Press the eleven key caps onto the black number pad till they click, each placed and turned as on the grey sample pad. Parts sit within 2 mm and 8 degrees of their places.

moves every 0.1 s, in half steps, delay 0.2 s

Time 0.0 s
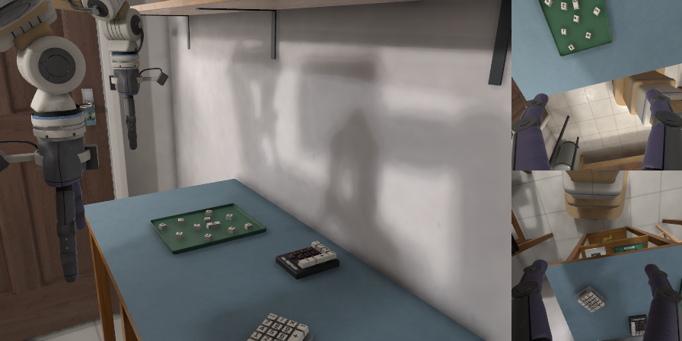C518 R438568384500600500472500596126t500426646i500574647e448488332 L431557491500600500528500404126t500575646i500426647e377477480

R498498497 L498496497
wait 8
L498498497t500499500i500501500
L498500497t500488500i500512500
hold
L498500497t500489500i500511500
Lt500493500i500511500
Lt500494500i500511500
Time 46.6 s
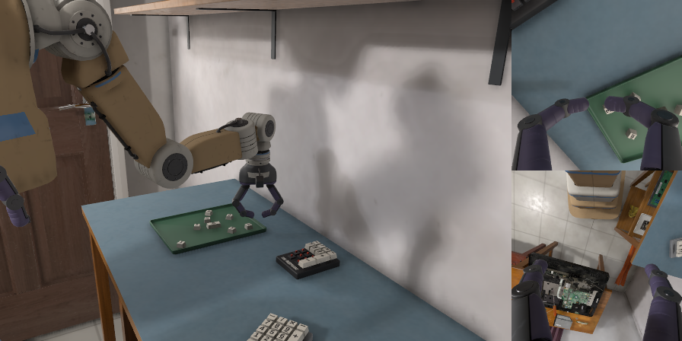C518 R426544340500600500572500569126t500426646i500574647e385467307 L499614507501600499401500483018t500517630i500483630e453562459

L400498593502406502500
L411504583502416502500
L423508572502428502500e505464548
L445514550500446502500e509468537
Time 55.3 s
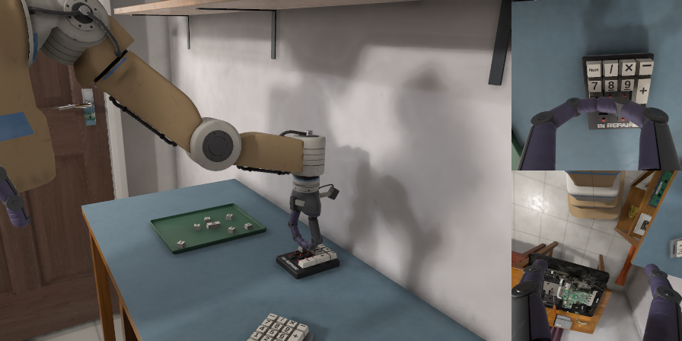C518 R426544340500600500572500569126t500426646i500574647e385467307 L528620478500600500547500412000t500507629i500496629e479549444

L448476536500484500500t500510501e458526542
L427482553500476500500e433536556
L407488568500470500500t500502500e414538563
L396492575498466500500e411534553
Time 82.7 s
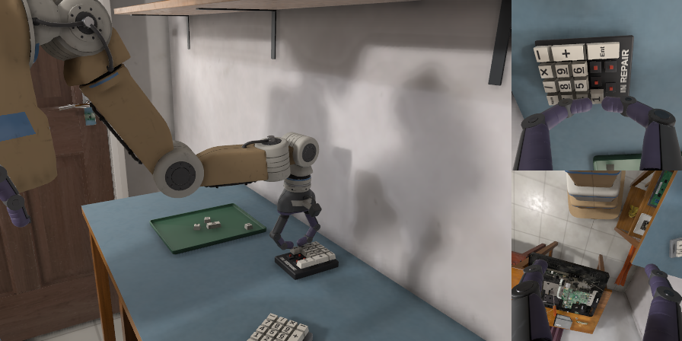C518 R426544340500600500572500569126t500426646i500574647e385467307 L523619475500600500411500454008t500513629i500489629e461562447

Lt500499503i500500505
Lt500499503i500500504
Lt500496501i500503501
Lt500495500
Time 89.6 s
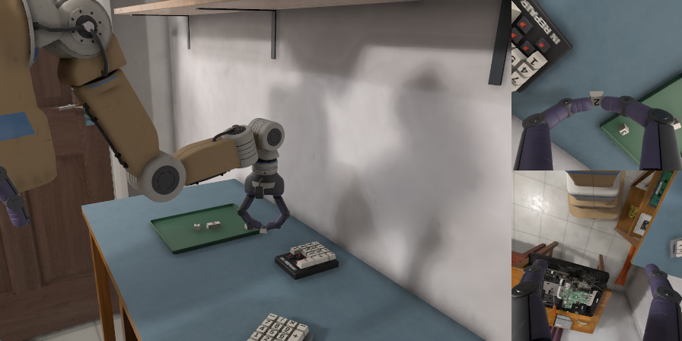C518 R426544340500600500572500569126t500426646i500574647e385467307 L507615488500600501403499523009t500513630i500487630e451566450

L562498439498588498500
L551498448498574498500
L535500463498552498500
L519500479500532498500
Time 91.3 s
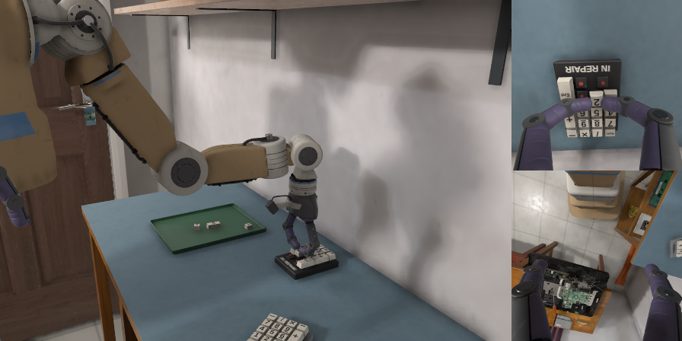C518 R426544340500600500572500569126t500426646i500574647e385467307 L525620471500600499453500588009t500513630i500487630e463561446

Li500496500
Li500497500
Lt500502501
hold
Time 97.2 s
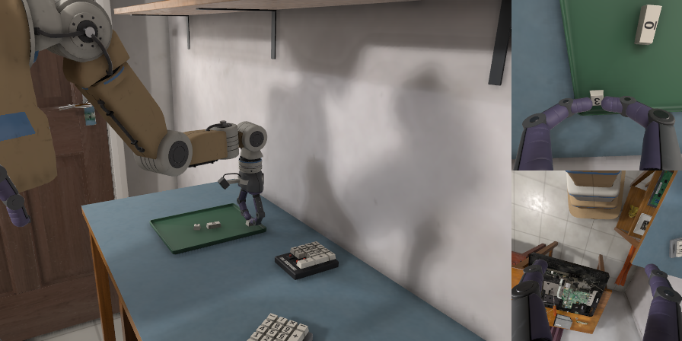C518 R426544340500600500572500569126t500426646i500574647e385467306 L498621514501600501452500588009t500513630i500487630e453559464

L570484385498502500500
L572492381t500493496i500511494
L574496378
L567498389
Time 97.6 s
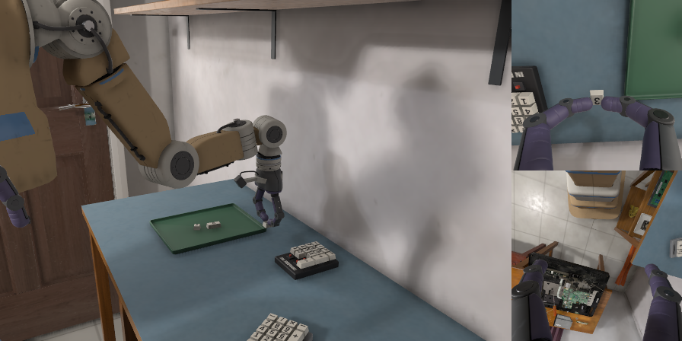C518 R426544340500600500572500569126t500426646i500574647e385467307 L510615495500600501453499588009t500513630i500488631e457562454

L557500405
L541502432
L526502456
L511498480
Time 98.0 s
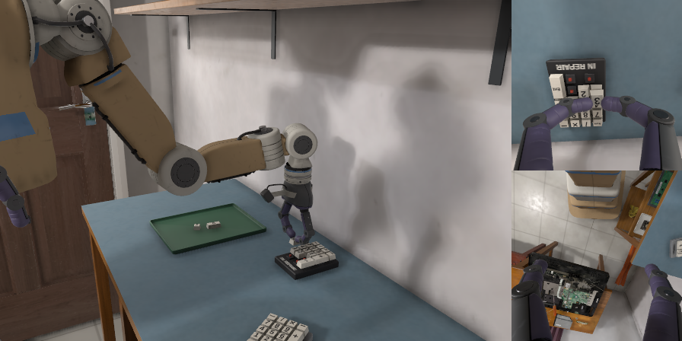C518 R426544340500600500572500569126t500426646i500574647e385467307 L524615473500600501453499588009t500513630i500488631e462561446

hold
hold
hold
L496508499
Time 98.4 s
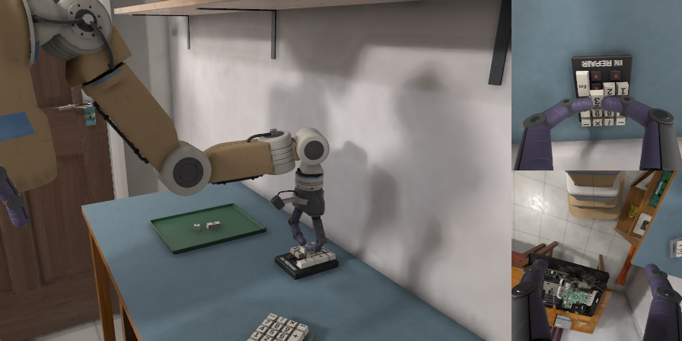C518 R426544340500600500572500569126t500426646i500574647e385467307 L528615467500600500453500588009t500513630i500488631e464560444

L493518497500502500500
L494518499
L496512499
L498508500
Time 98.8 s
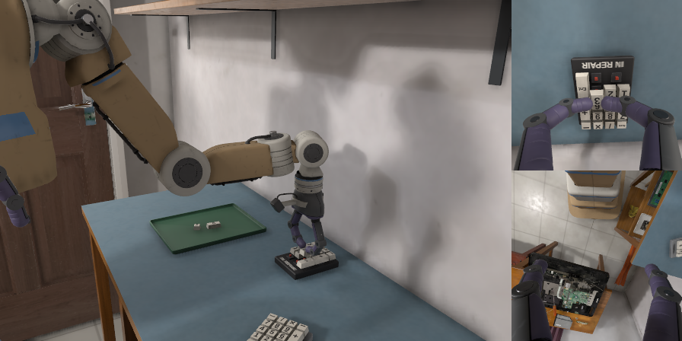C518 R426544340500600500572500569126t500426646i500574647e385467307 L528618467500600500453500589009t500513630i500488631e464561445

L498504500t500494497i500509496
L498500500t500498499i500503499
Lt500501500i500499500
Lt500504500i500497500
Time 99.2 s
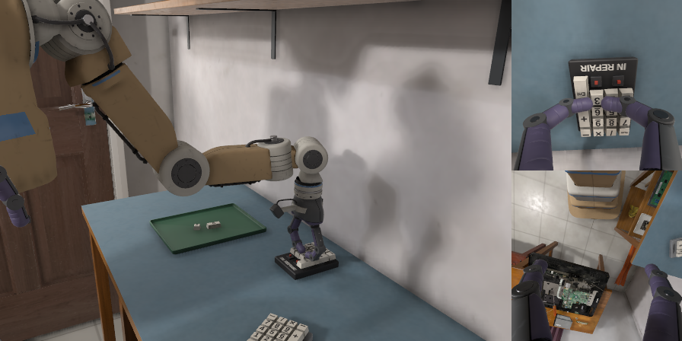C518 R426544340500600500572500569126t500426646i500574647e385467307 L528620467500600500454500589009t500513630i500488631e464561445

Lt500505500i500496500
hold
Li500496501
hold
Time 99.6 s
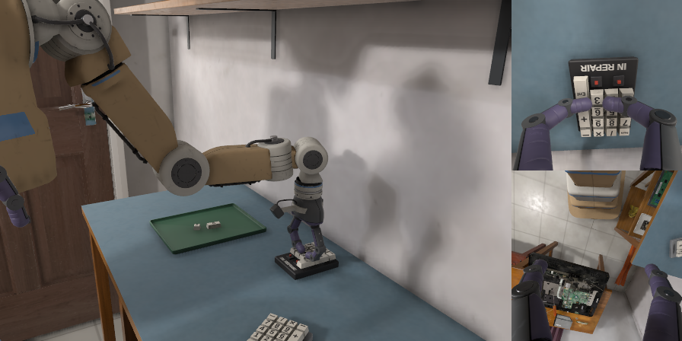C518 R426544340500600500572500569126t500426646i500574647e385467307 L528620467500600500454500589013t500516630i500486630e464561445

Lt500499500i500499500
L496492501t500496499i500504499
L496488501t500494498i500507497
L496488501t500493497i500510495
Lt500494497i500509495
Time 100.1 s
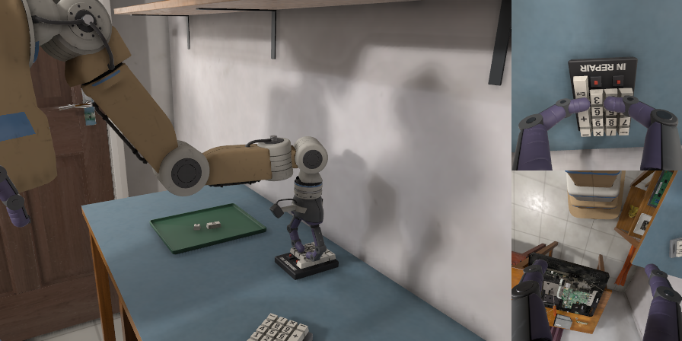C518 R426544340500600500572500569126t500426646i500574647e385467307 L528620467500600500454500589013t500515629i500485630e464561445

Lt500499502i500502503
Lt500500503i500500504
Lt500499503i500500504
Lt500496501i500503501
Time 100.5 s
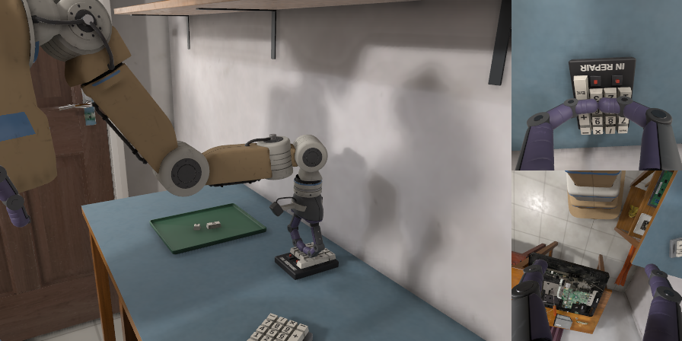C518 R426544340500600500572500569126t500426646i500574647e385467307 L528619467500600500454500589000t500510628i500493628e464561445

Lt500495500
Lt500500499i500501500
L498502500t500498498i500504498
L498510500
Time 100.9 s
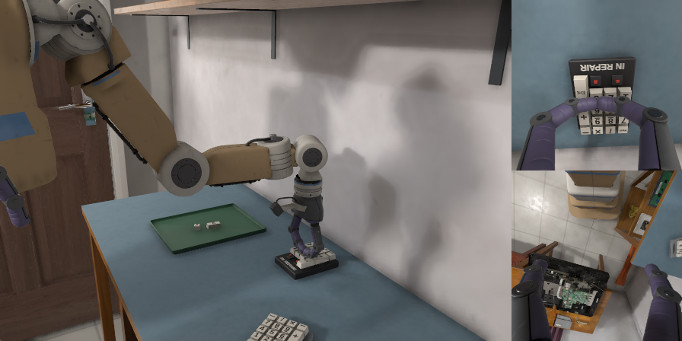C518 R426544340500600500572500569126t500426646i500574647e385467307 L528619467500600500454500589000t500507630i500494631e464561445

L496514501t500497498i500505497
L496514499t500497499
L496512499t500495498i500508496
Lt500493497i500510495
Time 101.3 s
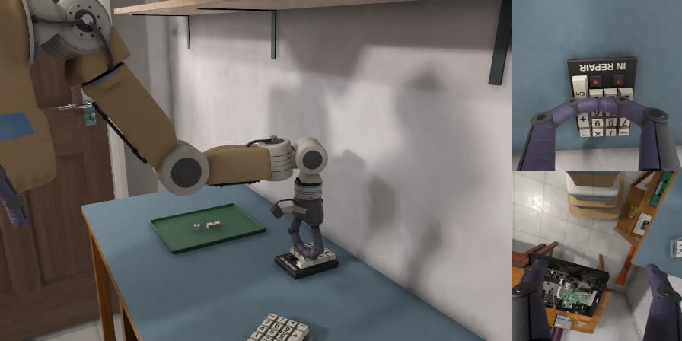C518 R426544340500600500572500569126t500426646i500574647e385467307 L528621467500600500454500589000t500507629i500495629e464561445

L496510499
Lt500494498
L495506497i500509496
L495492497t500497499i500506498
L494478499t500503501i500497501
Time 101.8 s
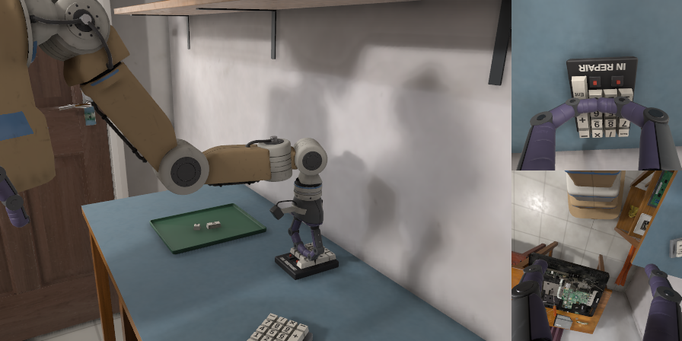C518 R426544340500600500572500569126t500426646i500574647e385467307 L528621467501600500454500589000t500507628i500495628e464560446

L485470508t500510502i500488502
L471470522500502500500
L448476544t500507501
L426482565500504500500
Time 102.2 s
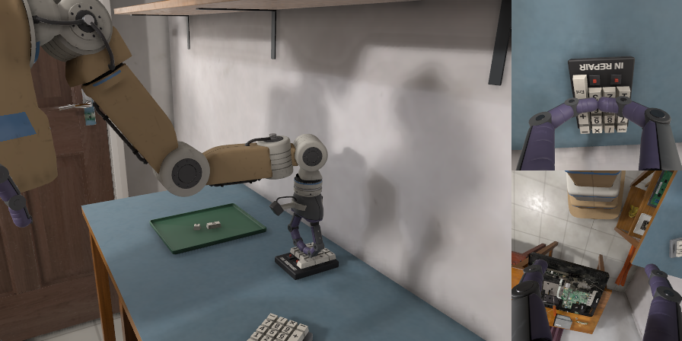C518 R426544340500600500572500569126t500426646i500574647e385467307 L527618468500600500454500589002t500510629i500492629e463561445

L407488584500504500500
L398494591500504502500i500499500
L389496599500506502500
L389496601
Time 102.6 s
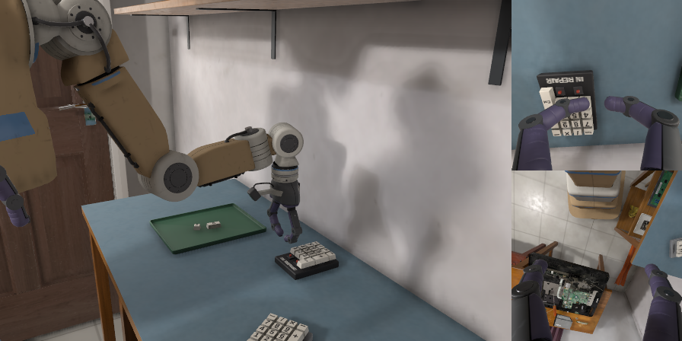C518 R426544340500600500572500569126t500426646i500574647e385467307 L514615480501600500456501590017t500517630i500484631e457564445

L391498600500504502500
L393500598502504502500
L402504589502506502500
L416508577
